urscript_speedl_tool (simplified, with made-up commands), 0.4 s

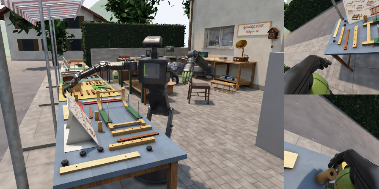R -759 524 1926, -1 100 0, -100 -1 -3, 34, tips 15 22 124, 23 72 125, 6 71 125, -10 40 66, -21 39 59. L 330 280 1466, 0 100 0, 47 0 88, 96, tips 15 12 123, 21 -106 124, 4 -106 125, -13 -107 122, -28 -104 102. Base. Camera 592, 0 25 97, 100 0 0

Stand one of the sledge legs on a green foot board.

right: speedl(in_tool([0.000, 0.000, 0.000, 0.00, 0.00, 0.00]), a=5)
right: rq_move(195)
right: set_thumb([0.000, 0.006, 0.000])
right: set_index([0.000, -0.013, 0.000])
right: set_middle([0.000, -0.016, 0.000])
right: set_ring([0.000, 0.000, 0.000])
right: set_little([0.000, 0.000, 0.000])
left: speedl(in_tool([0.000, 0.000, 0.000, 0.00, 0.00, 0.00]), a=5)
left: rq_move(0)
left: set_thumb([0.000, 0.000, 0.000])
left: set_index([0.000, 0.000, 0.000])
left: set_middle([0.000, 0.000, 0.000])
left: set_ring([0.000, 0.000, 0.000])
left: set_little([0.000, 0.000, 0.000])
set_base([0.000, 0.000, 0.000])
